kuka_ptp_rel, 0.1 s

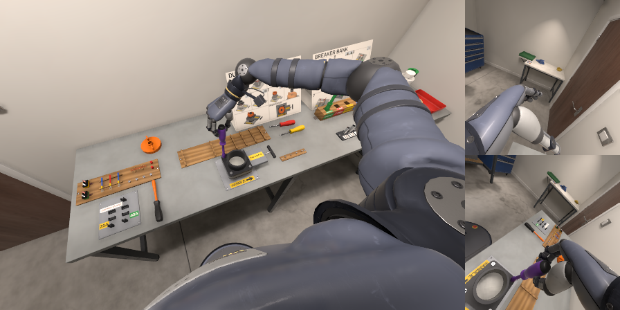R joints 81 44 -96 85 121 -59 -70, 530 -149 1114, 2 2 -100, -13 99 2, 20, tips 16 26 124, 25 64 125, 6 59 124, -10 43 56, -22 42 51. L joints -2 139 22 138 -97 102 14, 398 405 1463, 74 40 -54, 48 -88 0, 96, tips 15 12 123, 21 -106 124, 4 -106 125, -13 -107 122, -28 -104 102. Torso joints 919. Base. Head -22 57. Camera 115 -25 1616, 50 -21 -84, -38 -93 0

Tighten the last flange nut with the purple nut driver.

R: PTP_REL {A1 0.01, A2 -0.08, A3 0.00, A4 -0.08, A5 -0.01, A6 -0.03, A7 0.03}
R: GRIP(5.1)
L: PTP_REL {A1 -0.06, A2 -0.08, A3 -0.13, A4 -0.10, A5 -0.17, A6 -0.07, A7 -0.09}
